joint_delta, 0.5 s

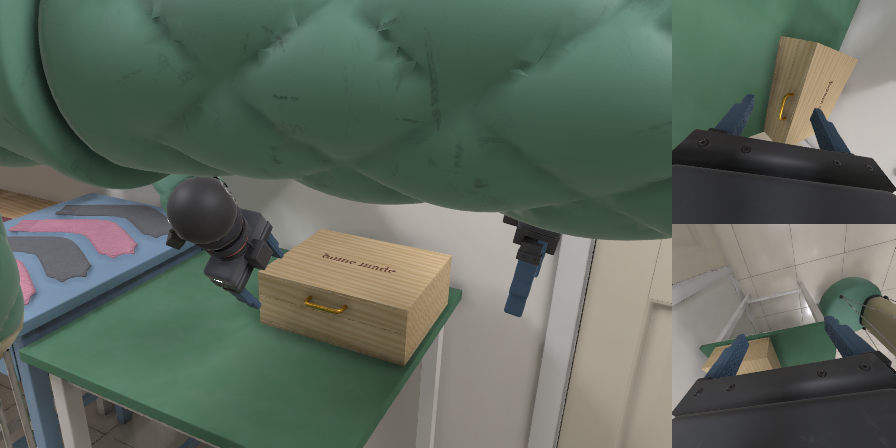R joints 94 89 -106 121 -90 75 -59, 557 -523 1007, 0 14 -99, -100 -1 0, 106. L joints 87 8 -117 125 -143 95 37, 543 -132 929, 65 3 -76, 76 0 65, 79. Torso joints 770. Base. Camera -117 -612 1337, 82 44 -37, 47 -88 1

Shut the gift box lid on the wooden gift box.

R500500500499501500499503 L519573547579592472472530 B500500500
